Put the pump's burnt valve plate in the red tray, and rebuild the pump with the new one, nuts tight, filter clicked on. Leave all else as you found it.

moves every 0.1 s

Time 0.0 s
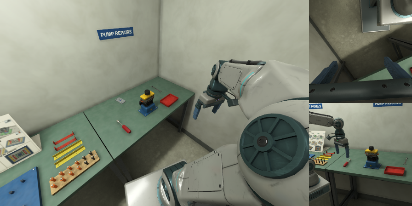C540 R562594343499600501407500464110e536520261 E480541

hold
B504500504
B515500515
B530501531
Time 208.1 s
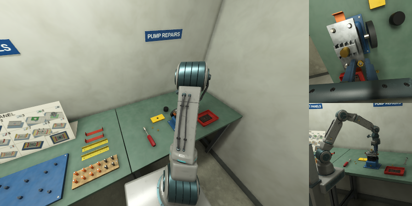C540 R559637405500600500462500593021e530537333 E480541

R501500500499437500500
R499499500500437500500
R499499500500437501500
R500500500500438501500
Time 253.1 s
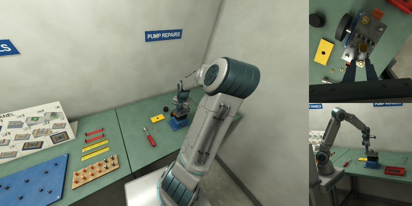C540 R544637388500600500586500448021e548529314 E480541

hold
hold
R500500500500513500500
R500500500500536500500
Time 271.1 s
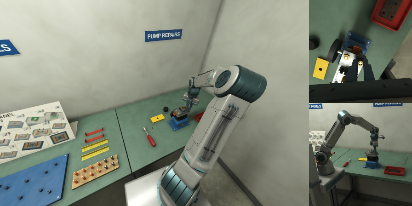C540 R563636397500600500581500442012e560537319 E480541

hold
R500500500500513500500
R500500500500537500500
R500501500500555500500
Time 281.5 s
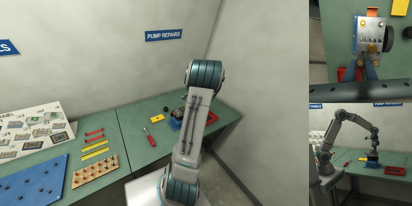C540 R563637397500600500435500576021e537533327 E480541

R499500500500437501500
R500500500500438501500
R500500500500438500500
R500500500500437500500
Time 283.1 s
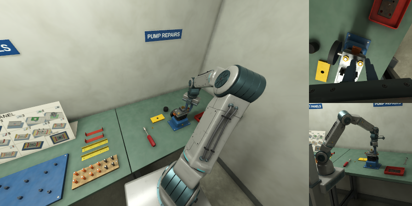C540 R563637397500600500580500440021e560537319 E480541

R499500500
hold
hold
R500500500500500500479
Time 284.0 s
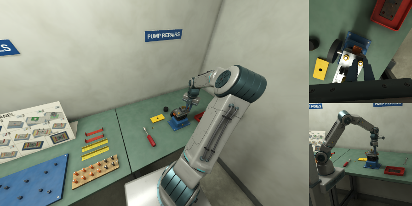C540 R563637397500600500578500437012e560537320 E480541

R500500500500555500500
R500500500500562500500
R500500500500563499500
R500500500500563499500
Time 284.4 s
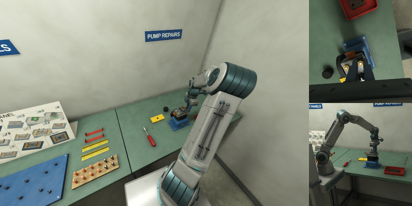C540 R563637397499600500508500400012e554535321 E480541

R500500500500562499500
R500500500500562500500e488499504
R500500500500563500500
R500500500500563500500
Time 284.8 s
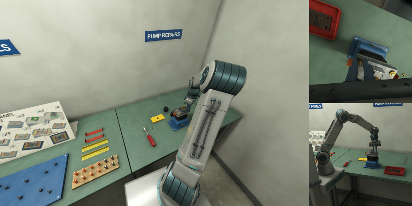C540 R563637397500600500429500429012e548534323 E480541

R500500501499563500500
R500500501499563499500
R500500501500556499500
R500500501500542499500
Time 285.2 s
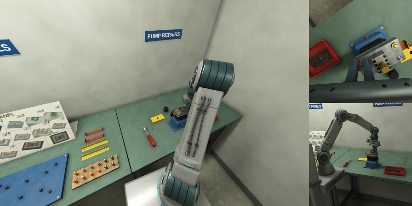C540 R563637397500600500400500507012e542533325 E480541

R500500501501532500500
R501500501500528500500
R501500501500527500500
R501500501500527500500
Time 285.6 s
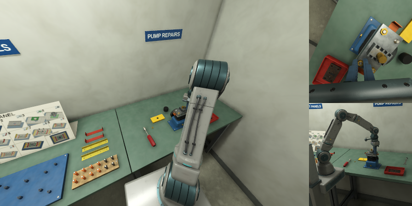C540 R563637397499600500412500547012e540533326 E480541

R501500501500527499500
R501500501500527499500
R501500501500527499500
R501500501501527499500
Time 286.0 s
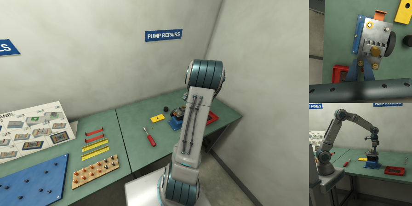C540 R563637397499600500436500576012e537533327 E480541

R501500500501528499500
R501500500500528500500e498500501
R500500500500495500500
hold
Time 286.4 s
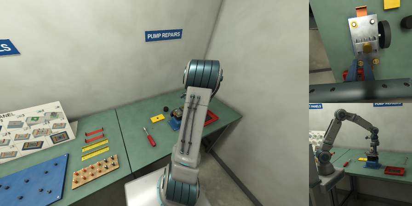C540 R563637397500600500456500590012e536533327 E480541

hold
hold
hold
R500500500500500500510
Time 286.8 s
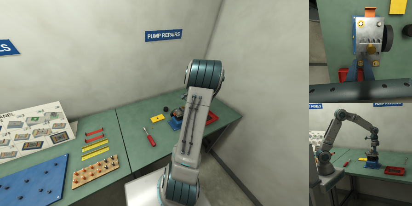C540 R563637397500600500448500585012e537533326 E480541

R500498500500500500509
R500488500500498500500
R498476500500496500500
R491463498500489500500
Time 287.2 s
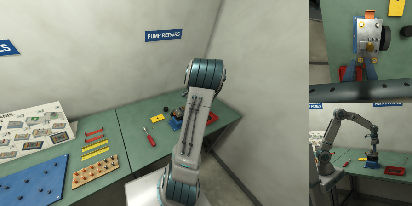C540 R562631397500600500445500583021e536532324 E480541

R480458497500481500500
R465465494500474500500
R453477491499470500500
R445490489499467500500
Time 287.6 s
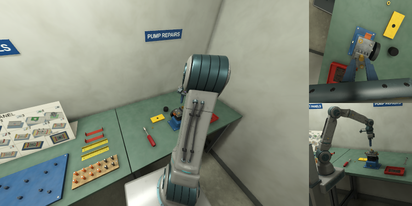C540 R547618394500600500418500558021e531527315 E480541

R442498489500465500500
R442506488500463501500
R443510489500462500500
R445517489499461500500
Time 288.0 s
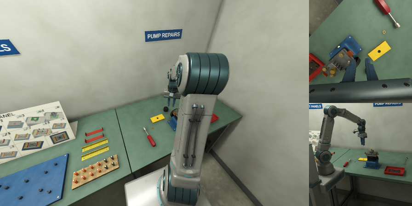C540 R524621389500600500400500509021e526524310 E480541

R446522490500460500500
R451530490499460501500
R455536491500461501500
R462543492500462501500
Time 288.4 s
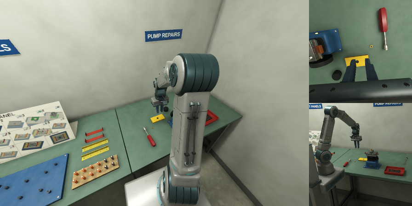C540 R505634385500600500411500455021e523525313 E480541

R468548493500463501500
R475552495500465500500
R481555496500467500500
R487554497500471501500
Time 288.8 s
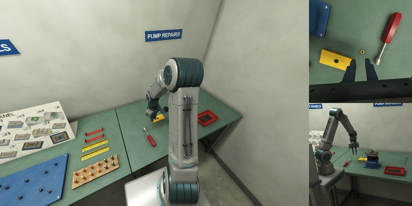C540 R495655383500600500442500419021e521532326 E480541

R492551498500476501500
R496542499500482500500
R498532499500488500500
R500517499
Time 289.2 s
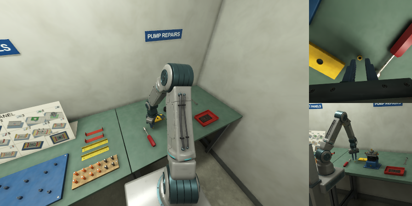C540 R494671382500600499462499407021e519540338 E480541

R501506500
hold
R500500500500500500500
hold
R500504500500499500500
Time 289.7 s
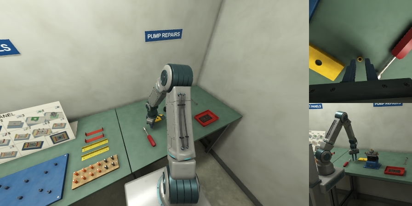C540 R494672382500600500462500407021e519541339 E480541

R500510500500498500500
R501514501
R501514501
R500509500
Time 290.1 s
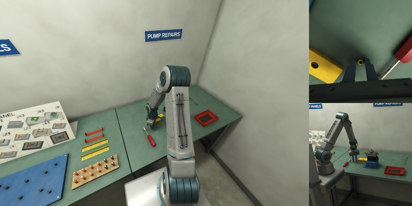C540 R494676383500600500464500407021e518544342 E480541

R500504500
R500501500
hold
hold
R500501500500500500479
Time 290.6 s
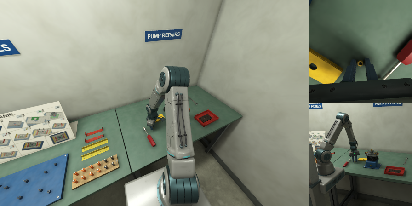C540 R494677383500600500464500407021e518544342 E480541

hold
hold
hold
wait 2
R500488500500496500500
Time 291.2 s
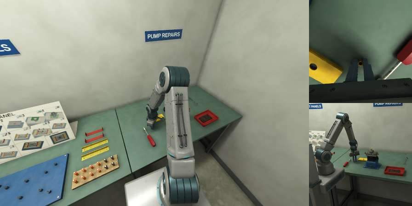C540 R494677383500600500464500407012e518544342 E480541

R500474500500490500500
R503457501500479500500
R506447501500468500500
R512442503500458500500
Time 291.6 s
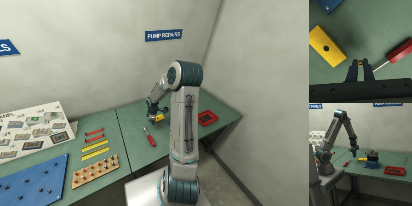C540 R495659383500600500498500400012e524537333 E480541

R517442504500452500500
R525446507500450500500
R533450509499451500500
R542459510499456500500
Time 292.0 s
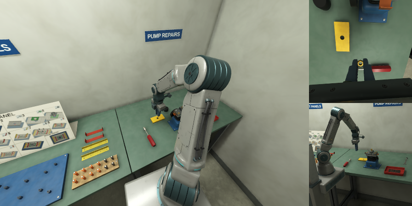C540 R506638386500600500561500421012e535530321 E480541

R548467511500462500500
R554477513500475500500
R556485513500488500500
R553495513
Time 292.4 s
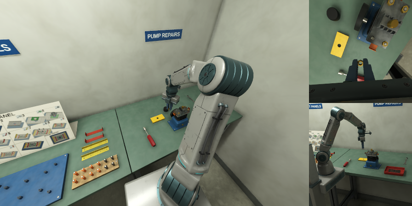C540 R528629391500600500582500442012e544529315 E480541

R545503511
R530512507
R515517503500500500500
R504513501
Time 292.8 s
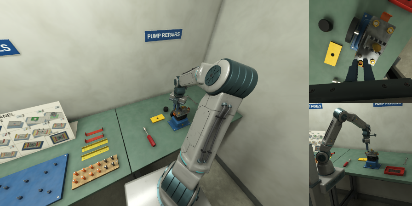C540 R538634393500600500582500442012e550531317 E480541

hold
hold
hold
R500500500
R502500502
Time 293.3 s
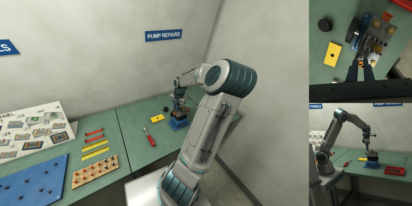C540 R538634394500600500582500442012e550532318 E480541

R503501504
R503501505
R502501504
R501502502
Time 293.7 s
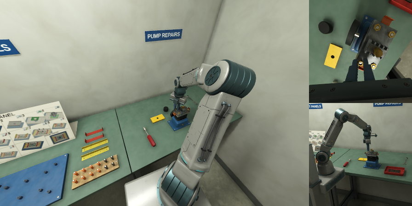C540 R540635395500600500582500442012e551533319 E480541

R501503500
R500504500
R500505500
R500505500
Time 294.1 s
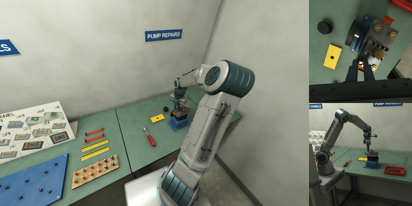C540 R540636395500600500582500442012e551533320 E480541

R500504500
R500500500500500500500
hold
hold
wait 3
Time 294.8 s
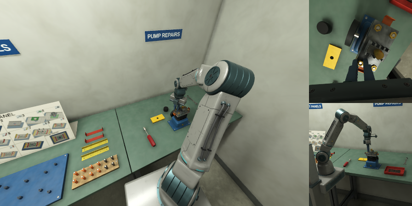C540 R540637395500600500582500442012e552534320 E480541

R500500500500524500500
R500500500500549500500
R500500500500562500500
R500500500500562500500
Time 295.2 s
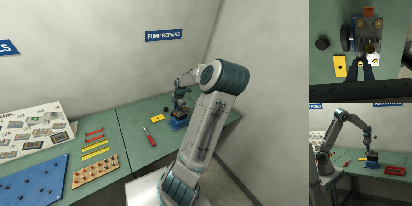C540 R540637395500600500541500409012e547532321 E480541

R500500500500563499500
R500500500500563499500
R500500500500563500500
R500500500500563500500
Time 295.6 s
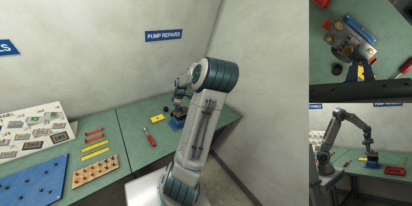C540 R540637395500600500456500410012e540531321 E480541

R500500500500563499500
R500500500500563499500
R500500500500563500500
R500500500500563500500
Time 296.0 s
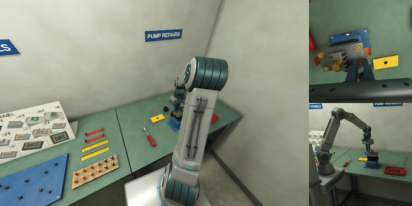C540 R540637395500600500403500476012e535530322 E480541

R500500500500562500500e491500502
R500500500500562499500
R500500500500563499500
R501500500500563499500
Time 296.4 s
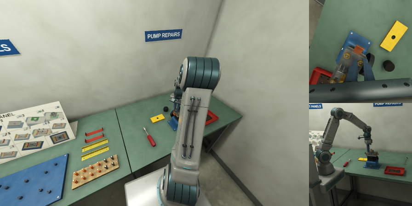C540 R539637396500600500419500559012e530530323 E480541

R501500500500563499500
R501500500500563499500
R500500500500563499500
R500500500501563499500
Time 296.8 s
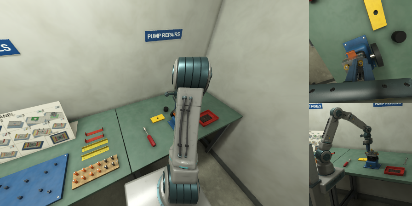C540 R540637396500600500494500600012e525530324 E480541

R500500500501563499500
R501500500500561499500e490501502
R501500500500551499500
R501500500500537499500
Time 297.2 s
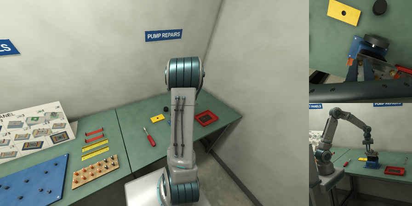C540 R539637396500600500569500573012e520531324 E480541

R500500500500520500500
R500500500500508500510
R500500500500502500509
hold
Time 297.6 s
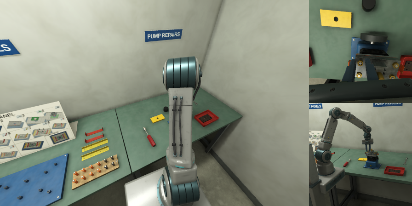C540 R539637396500600500581500559022e519531325 E480541

hold
R501500500500495500500
R500500500500475500500
R500500500500453500500
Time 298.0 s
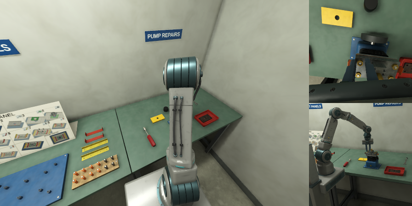C540 R540637396500600500573500568021e520531325 E480541

R500500500500440500500
R500500500500437500500
R500500500500437501500
R500499500499437501500
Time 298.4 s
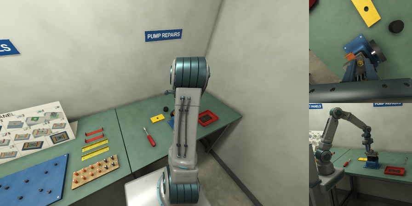C540 R540637396500600500497500600021e525530323 E480541

R500499500499437500500
R500500500500437500500
R500500500500437500500
R501499500500438501500
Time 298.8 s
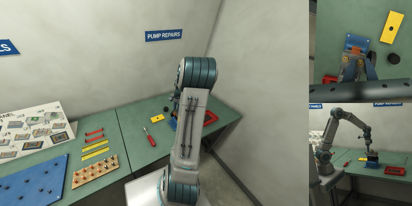C540 R540637396500600500421500561021e530530323 E480541

R500499500499438501500
R500500500499437500500
R499500500500437500500
R500500500500437500500e516501497
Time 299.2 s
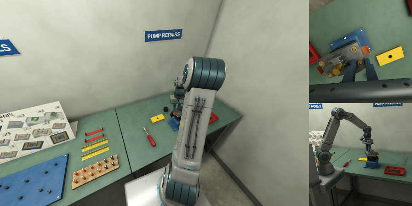C540 R540637396500600500402500479021e534530322 E480541

R500500499500437500500
R501500500500437501500
R499500500500437501500
R500500500500437500500
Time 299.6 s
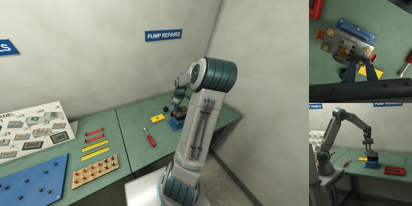C540 R540636396500600500454500411021e541531321 E480541

R500500500500437500500
R500500500500438500500
R500499500500438500500
R500500499500437500500
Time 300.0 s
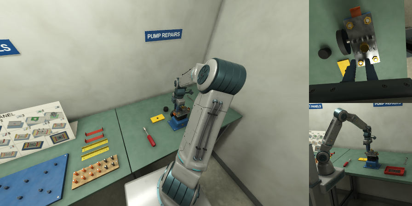C540 R540636395500600500538500408021e546532320 E480541

R500500500500438500500
R500500500500443500500
R500499500500463500500
R500500500
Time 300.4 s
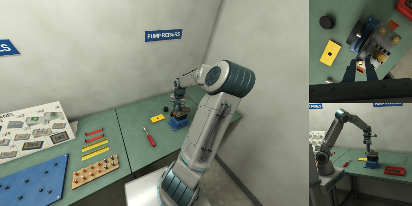C540 R540636395500600500591500458021e552534320 E480541

hold
hold
hold
R500500500500500500479
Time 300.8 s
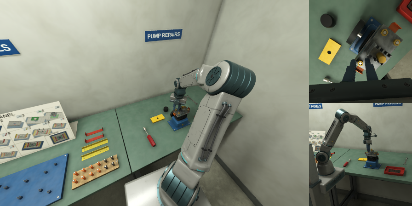C540 R540636396500600500591500459021e552534320 E480541

hold
R500500500
hold
R500500500500513500500
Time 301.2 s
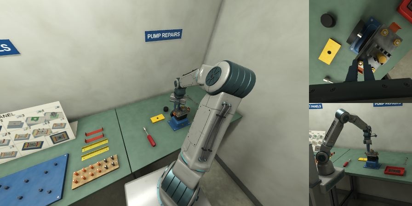C540 R540636396500600500591500459012e552534320 E480541

R500500500500536500500
R500500500500555500500
R500500500500562500500
R500500500500563500500e487497501
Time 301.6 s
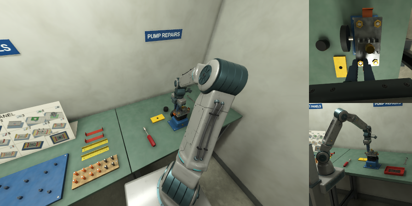C540 R540636396500600500539500408012e547532321 E480541

R500500500500563500500
R500500500500563500500
R500500500500563500500
R500500500500563500500
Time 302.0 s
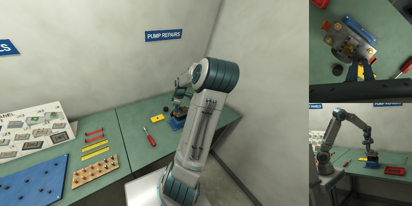C540 R540636395500600500454500411012e541531321 E480541

R500500500500563499500
R500500501500563499500
R500500501500563500500
R500500501500562500500
